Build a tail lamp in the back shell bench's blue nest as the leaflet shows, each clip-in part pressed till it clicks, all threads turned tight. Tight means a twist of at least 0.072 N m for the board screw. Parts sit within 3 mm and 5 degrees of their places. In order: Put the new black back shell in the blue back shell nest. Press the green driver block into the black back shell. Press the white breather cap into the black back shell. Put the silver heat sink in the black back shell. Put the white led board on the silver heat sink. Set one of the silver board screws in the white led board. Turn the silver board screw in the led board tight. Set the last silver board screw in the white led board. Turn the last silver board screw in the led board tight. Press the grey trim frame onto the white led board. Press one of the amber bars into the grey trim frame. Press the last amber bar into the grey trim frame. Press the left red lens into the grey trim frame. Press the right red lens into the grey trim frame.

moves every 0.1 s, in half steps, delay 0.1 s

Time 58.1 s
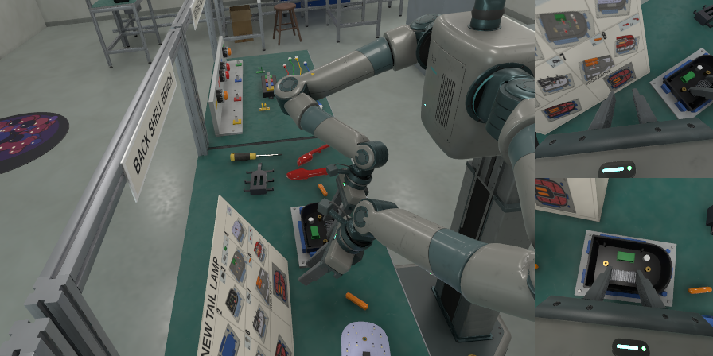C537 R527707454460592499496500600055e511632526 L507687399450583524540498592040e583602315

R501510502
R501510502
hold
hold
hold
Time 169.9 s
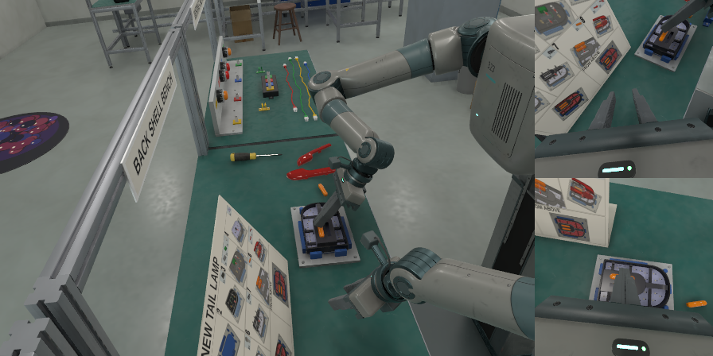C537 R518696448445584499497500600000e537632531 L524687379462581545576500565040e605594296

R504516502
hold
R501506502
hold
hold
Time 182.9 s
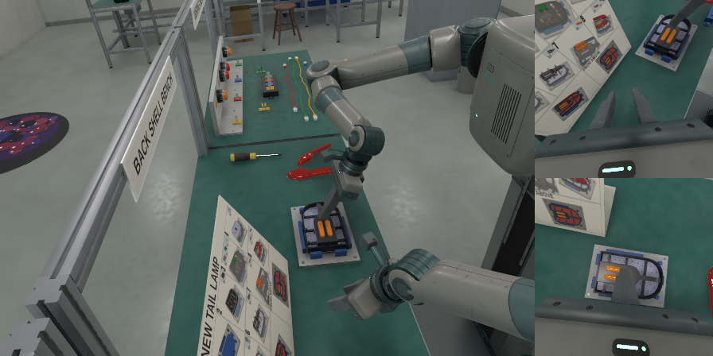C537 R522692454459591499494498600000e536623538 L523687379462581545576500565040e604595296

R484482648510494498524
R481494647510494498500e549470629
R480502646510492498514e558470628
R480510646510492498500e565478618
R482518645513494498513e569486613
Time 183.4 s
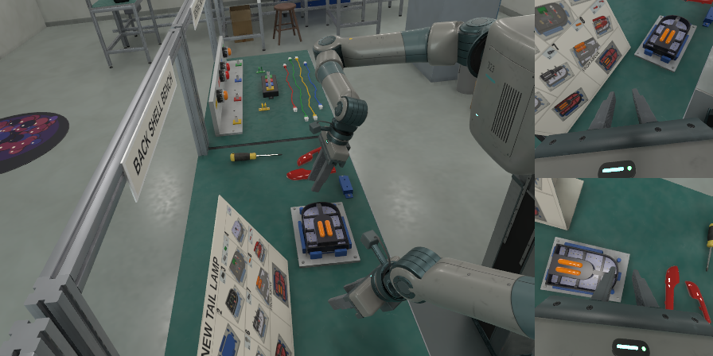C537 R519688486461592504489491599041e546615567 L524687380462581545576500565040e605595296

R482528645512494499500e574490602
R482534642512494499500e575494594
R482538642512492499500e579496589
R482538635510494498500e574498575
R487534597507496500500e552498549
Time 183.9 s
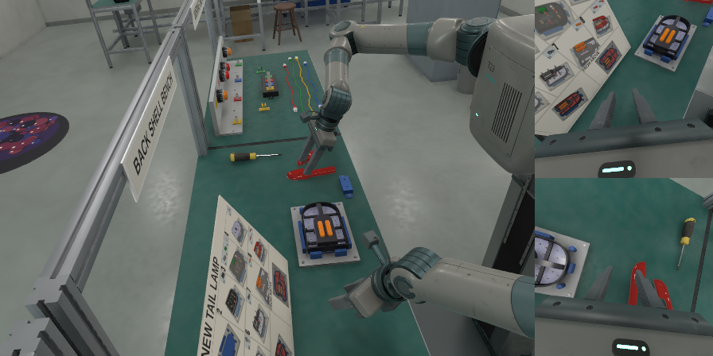C537 R515694518462592510483482597054e563613591 L524687380462581545576500565040e605595296

R495526552e526502523
R500516517e506504505
Re499504498
hold
hold
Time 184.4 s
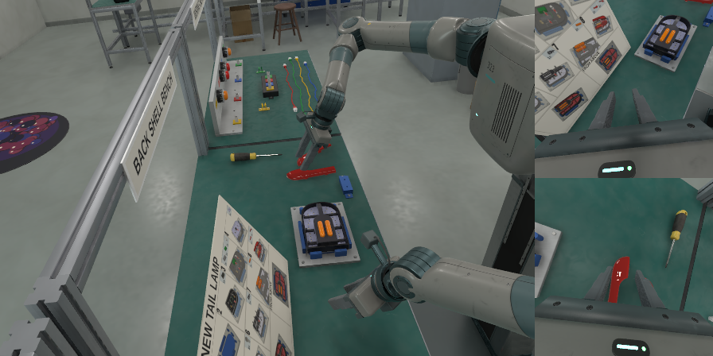C537 R513700531462592512481479596054e571613597 L524687380462581545576500565040e605595296

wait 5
R502498499
hold
hold
hold
R496524501
R490548502502500499500
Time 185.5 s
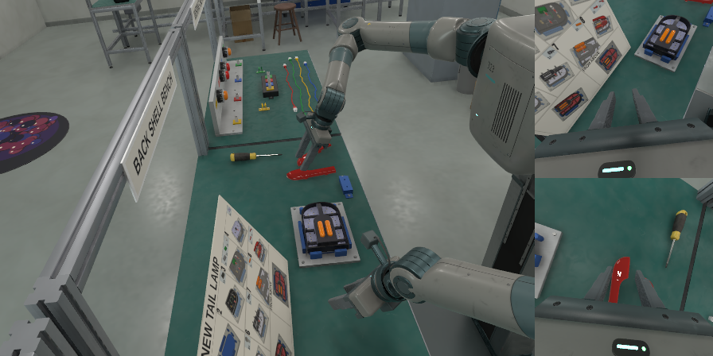C537 R513700531462592512481479596054e570613597 L524687380462581545576500565040e605595296

R490560502
R494552502
R498540501
R501528502
R503516500
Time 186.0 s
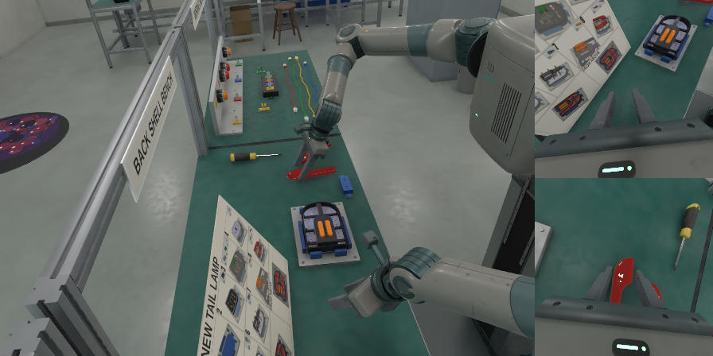C537 R511711531462592513481479596054e569619595 L524687380462581545576500565040e605595296

hold
hold
hold
R503500500
R503498500500500500496
R503496500
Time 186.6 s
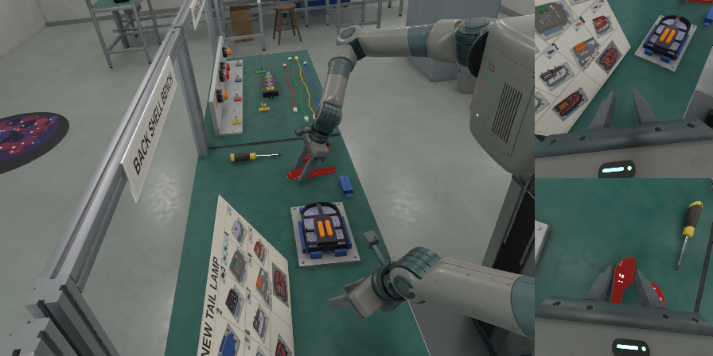C537 R511712531462592513481479596054e569620595 L524687380462581545576500565040e605595296

hold
R503496500500500500496
hold
R501498502500500500496
hold
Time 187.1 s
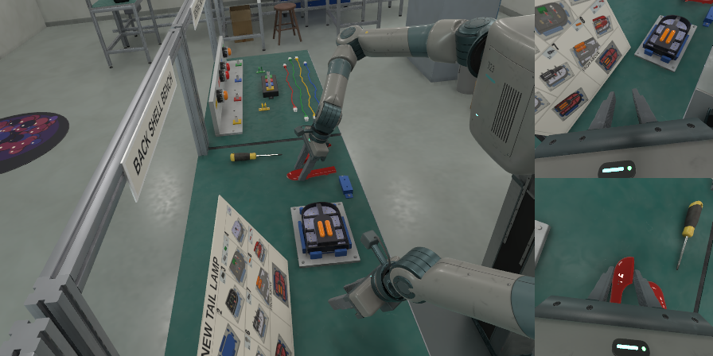C537 R511712531462592513481479596045e569620595 L524686380462581545576500565040e605595296

hold
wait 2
R503462498
R501428492500506500500e490462500
R504412471500524500500
R505422448500544500500
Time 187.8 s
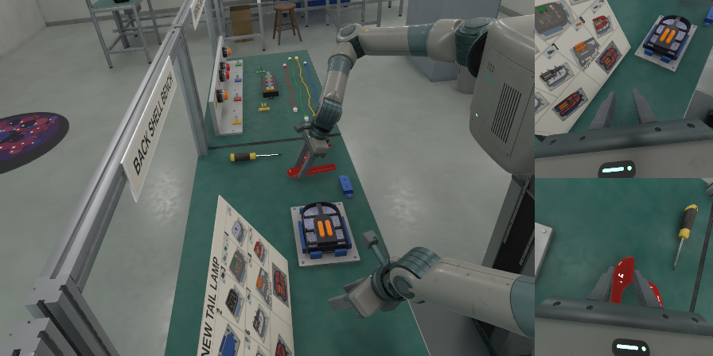C537 R511707530462592513482479596045e569617595 L524687380462581545576500565040e605595296

R505440428502560499500
R505454421500568497500
R507464417500572497500e414508384
R510470417500572500500e424510385
R511476414500570500500e429494381
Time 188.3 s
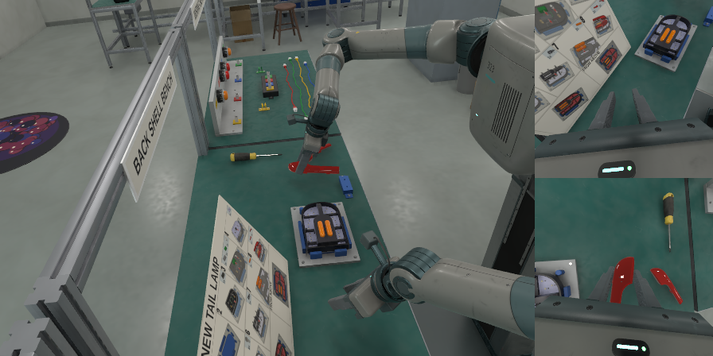C537 R511694516472592527525479595045e553616578 L524687379462581545576500565040e605595296

R512480413500570500500e433470376
R511484412500570500500e438448373
R511490412500572500500e449456379
R511494412499572498500e461476386
R513498410497572500500e469480390
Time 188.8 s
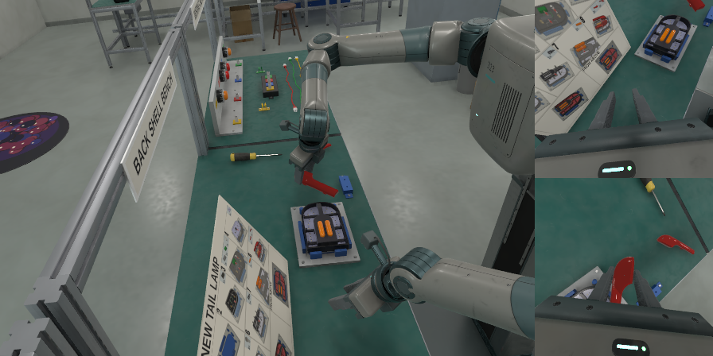C537 R513690496491592538571479567045e538609551 L524687379462581545576500565040e605595296

R512502409498572501500e478496398
R511506407498570501500e484508404
R511518414498564501500e491532418
R509530425498556501500e496538427
R508538453498536501500
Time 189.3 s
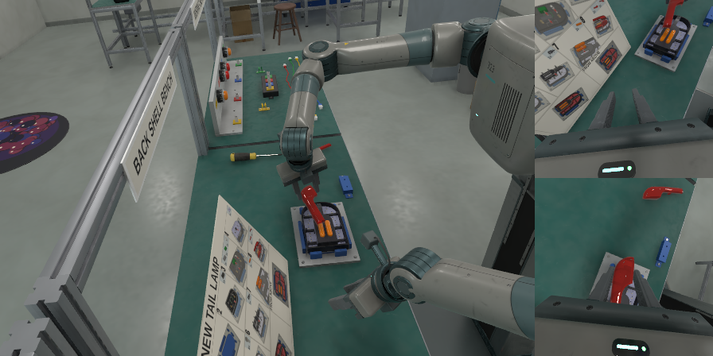C537 R515691475513592537595478520045e533609529 L524687379462581545576500565040e605594296

R504534478
R503524498
hold
R502502503
hold
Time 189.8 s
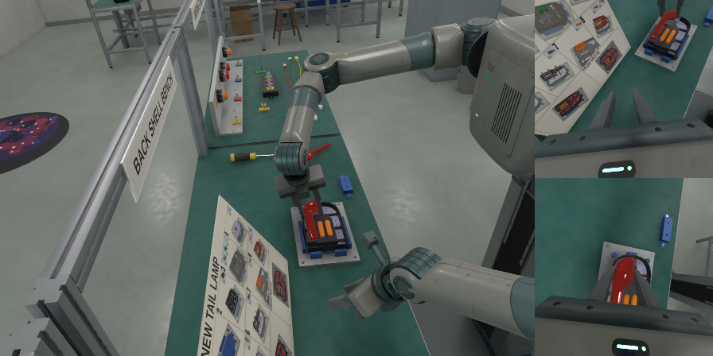C537 R516697468518592534598479505045e533614523 L524687380462581545576500565040e605594296

hold
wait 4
R502498503
hold
R503498505
hold
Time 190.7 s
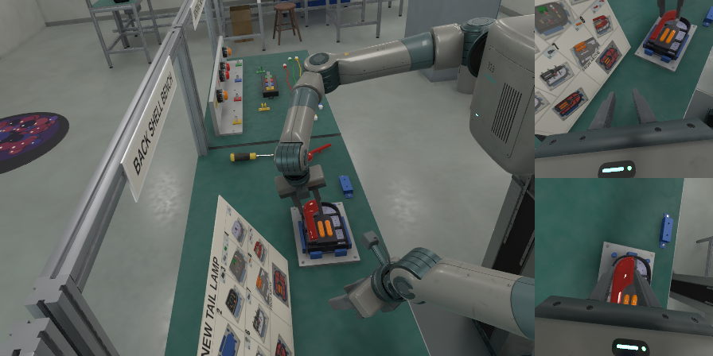C537 R516698468518592534598479505045e533614523 L524687379462581545576500565040e605594296

hold
hold
R501498502500504500500
R500500503498506501500
hold
hold
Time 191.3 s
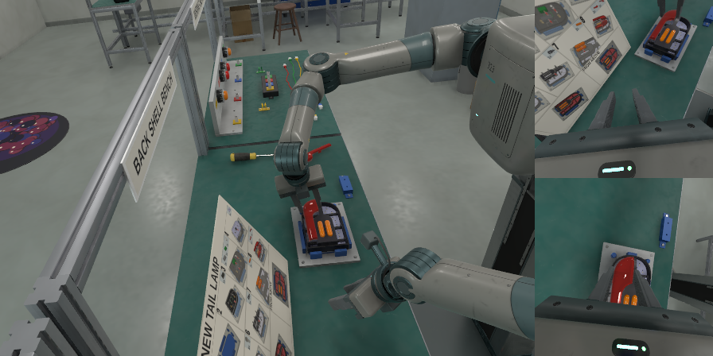C537 R516698469519592534598479504045e533614524 L524687379462581545576500565040e605594296

R502508503
R504516502
R504518502
R503514500
R503508500
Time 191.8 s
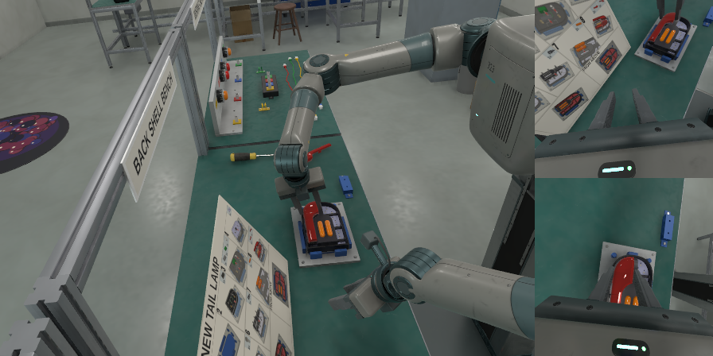C537 R516700469519592533598479503045e533616524 L524687379462581545576500565040e605594296

hold
hold
R502500503500500500510
R502500503500500500506
R504496502
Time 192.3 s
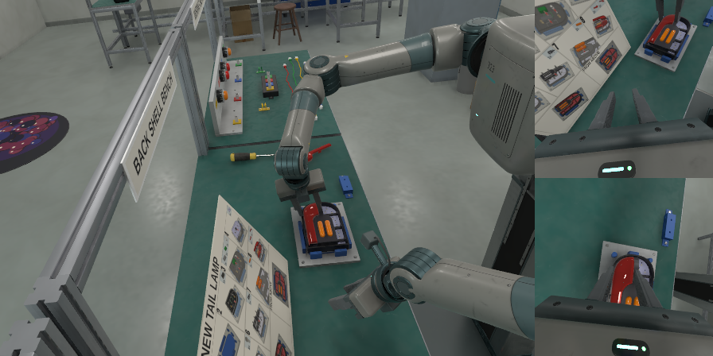C537 R516701469519593533598479503055e533617524 L524687379462581545576500565040e605594296

R504478502
R501462502
R501464502
R503480500500498503460
R499494491498486511460
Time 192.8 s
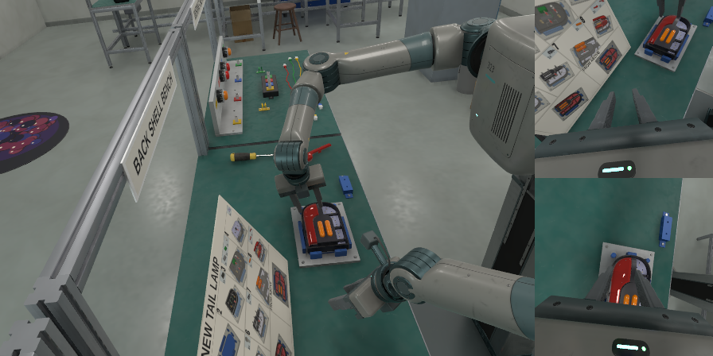C537 R516697469518593533598479503051e533614524 L524687379462581545576500565040e605594296

R495500479496472522479
R493500469495462531500
R494500467495462531500
R496504476495474521500
R499510491
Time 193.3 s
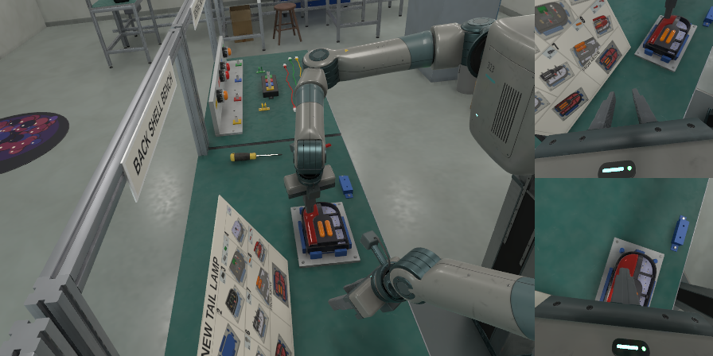C537 R514696464497595532597496523000e532611523 L524687379462581545576500565040e605594296

R499516498500496503500
R501520502
hold
R504506502
hold
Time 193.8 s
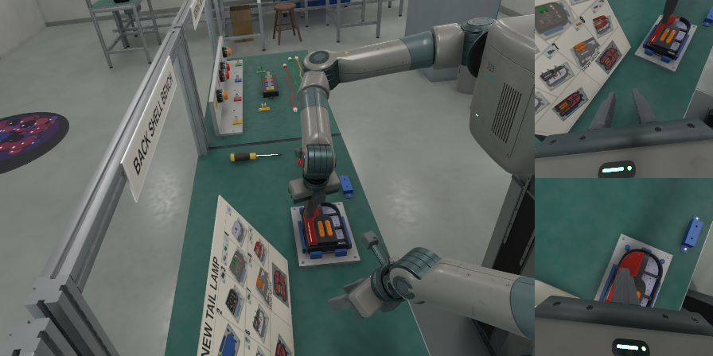C537 R514700462491594531596500528000e532613522 L524687379462581545576500565040e605594296

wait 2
R502510503
R502516503
R502522503
R502528503
hold
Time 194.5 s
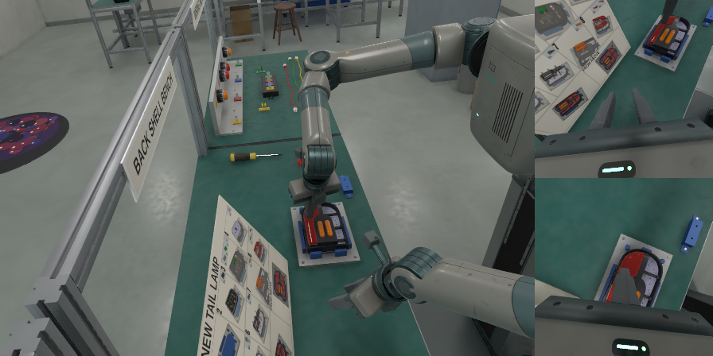C537 R514700462491594532596500528000e532613522 L524686379462581545576500565040e605594296

hold
hold
R503482518498492501500
R502442538498482504500
R501430578497464507500
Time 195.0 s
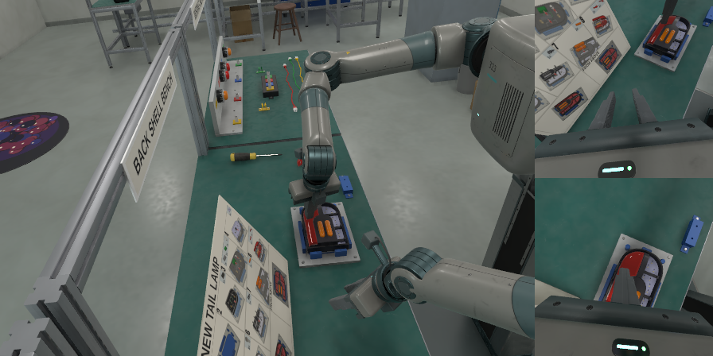C537 R514700462491594532596500530000e532613522 L524687379462581545576500565040e604595296

R504442610500446510514e516440631
R507468632500436510500e531454652
R507480635501430512518e544460660
R504486634500430510500e562468664
R504490631500430510513e579474669
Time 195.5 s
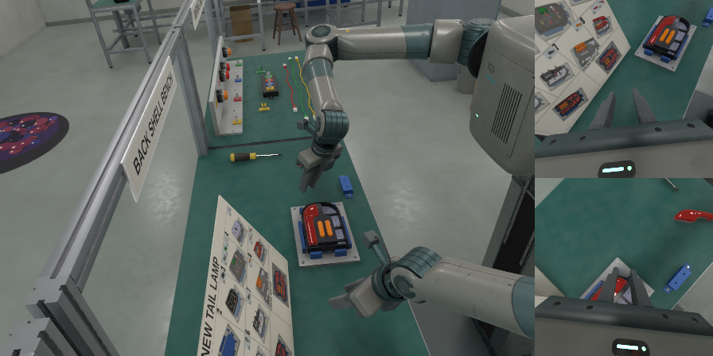C537 R514689485472593523576507565027e537601551 L524686380462581545576500565040e605594296

R506492630500430510500e601484676
R509498631498430511514e625492678
R510504630495430511500e648496672
R511510627494430509500e664498661
R512518621493432507500e669504636
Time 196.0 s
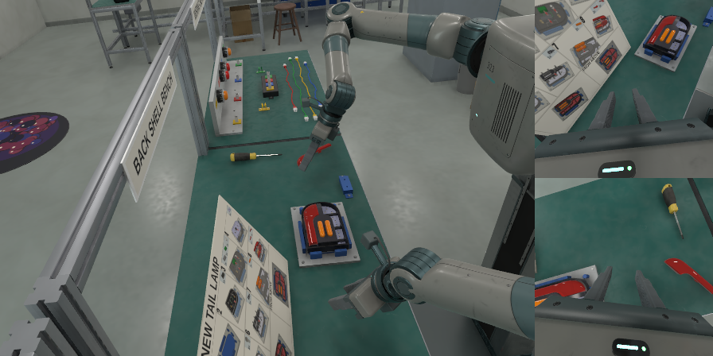C537 R515689515457590502530512595054e562597591 L524686380462581545576500565040e605594296

R511522617493436507500e658500607
R511522602493442507500e632498576 Le495502503
R509518586495450506500e603496552
R508516575493456505500e577498534
R508514570495460503500e562504525
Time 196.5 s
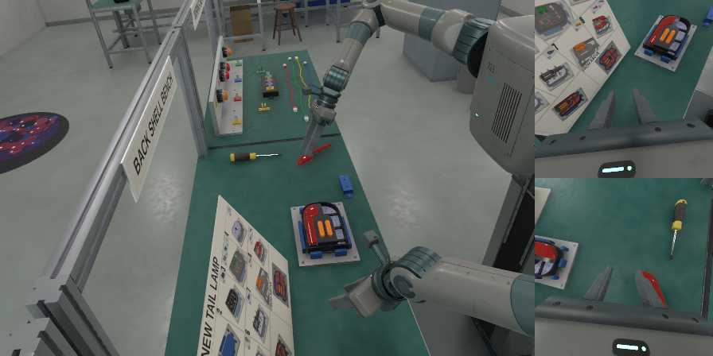C537 R518693539458588476483518597054e596597614 L524687380462581545576500565040e605594296

R507516569495462503500e553514524 Le498508501
R507516566496462505500e544522518
R509514565496462505500e537522511
R508514553496468505500e525518507
R507516534498478504500e510516503 Le497504500
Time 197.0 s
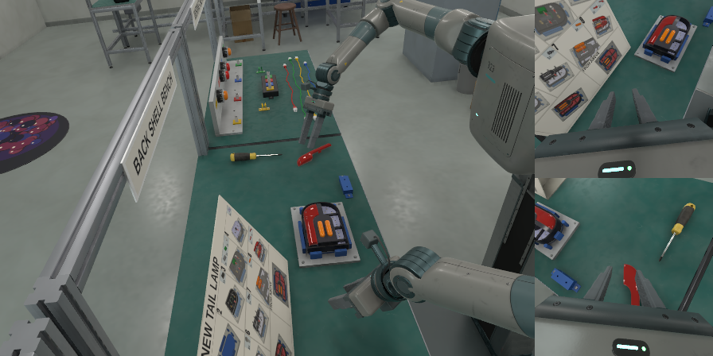C537 R520697555465585461454521587054e609600619 L524686380462581545576500565040e605595296

R504514517e500512500
Le494492502
hold
R502498499500500500500
hold
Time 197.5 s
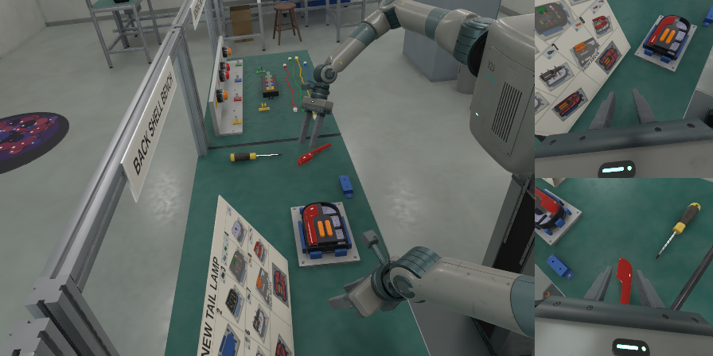C537 R520700560467584457446521582054e611602619 L524686380462581545576500565040e605594296

R502498499
hold
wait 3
R502498496
hold
R502498496
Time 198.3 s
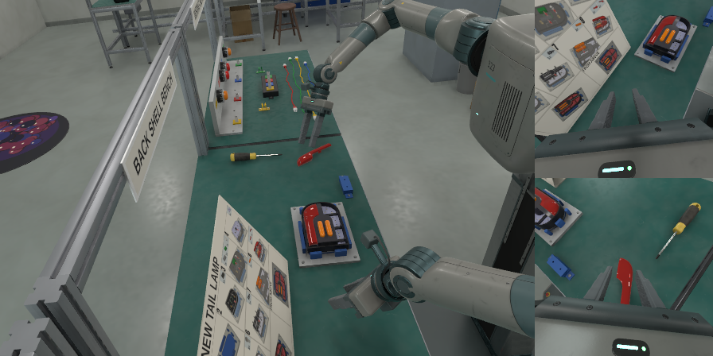C537 R520700559468584457446521582054e610602619 L524686380462581545576500565040e604594296

hold
hold
hold
R497520492e483514493
R491544487e468524489
R491556487e465524488
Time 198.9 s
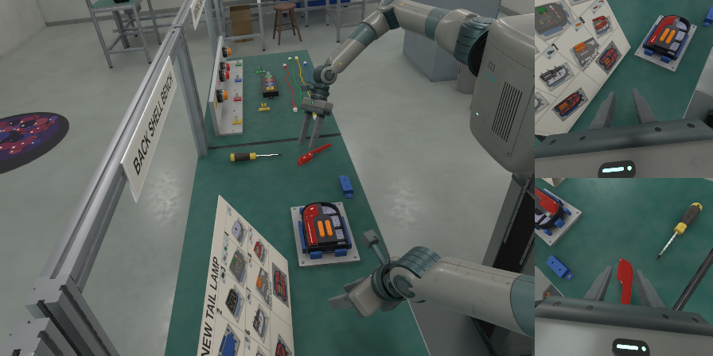C537 R520702558468584457446521582054e610602619 L524686380462581545576500565040e604594296

R494550492e468516489
R498538497
R502528499
R502514499
hold
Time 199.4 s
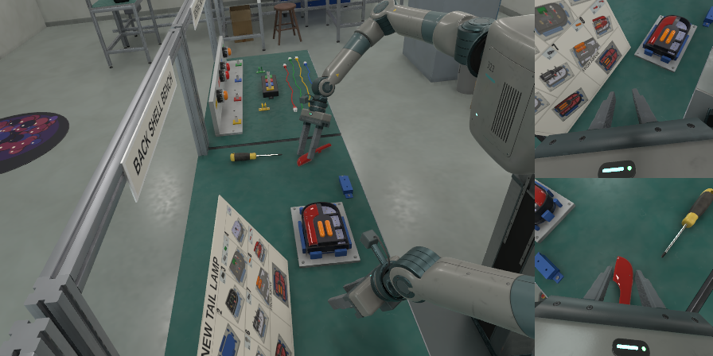C537 R518712557468584457446521581054e603606617 L524686380462581545576500565040e605595296

hold
R503502500
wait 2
R503498500
R503496500500500500496
hold
R503496500500500500496
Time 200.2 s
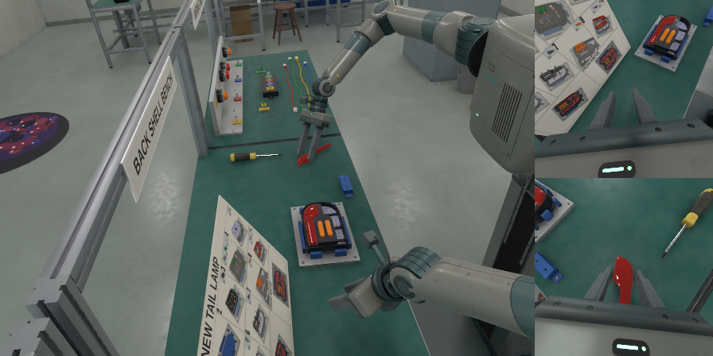C537 R518712557467584457446521582050e603606617 L524687380462581545576500565040e605595296

hold
R502496499500500500496
hold
hold
hold
R506466488500488500500
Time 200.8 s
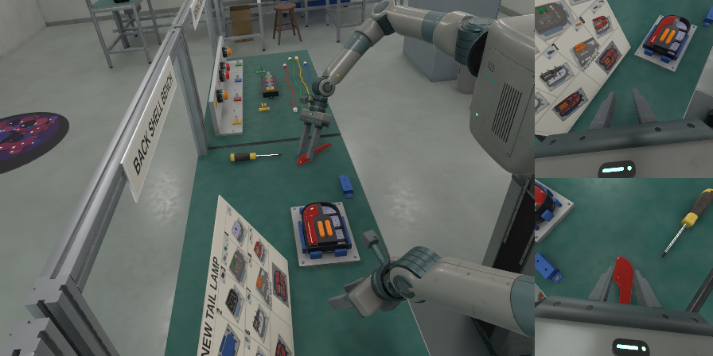C537 R518712557468584457446521582045e604606617 L524686380462581545576500565040e605595296

R508440477500474500500
R513434459500454500500
R516452447500440500500
R519470440500430500500
R519478440499428498500
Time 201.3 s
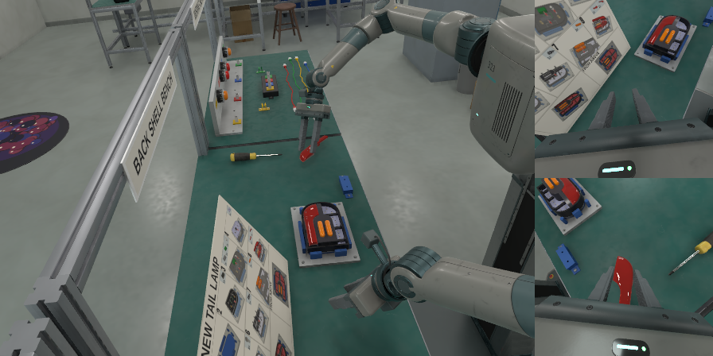C537 R520702550481584450425520563045e602605616 L524686380462581545576500565040e605595296

R522480441499426498500e424500465
R521478443500426500500e421498460
R521478443500426500500e417494455
R523480445500428500500
R521480446500428500500
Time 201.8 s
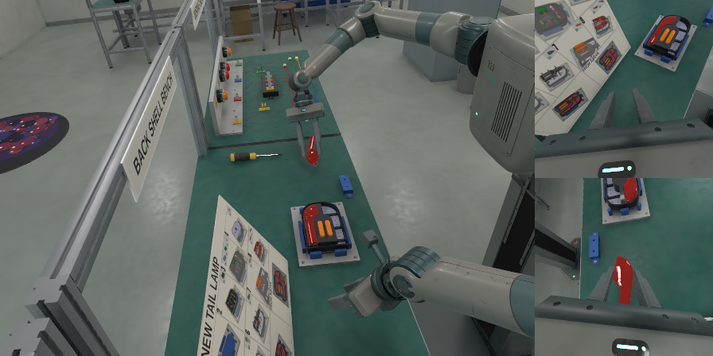C537 R524697537512584448403521512045e587605609 L524687380462581545576500565040e605594296

R520480449503428500500
R519480450503428500500
R517482451500428500500
R517482451500426500500e421492429
R517480451500426500500e422488423
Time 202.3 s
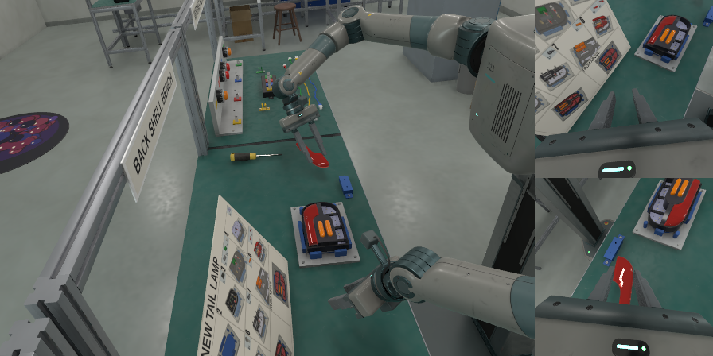C537 R528693525538585462412521458045e570604598 L524687380462581545576500565040e605595296

R514480454501428502500
R515482455503428500500
R515486455502428499500
R512486455500428500500
R509488454500428500500e440490410
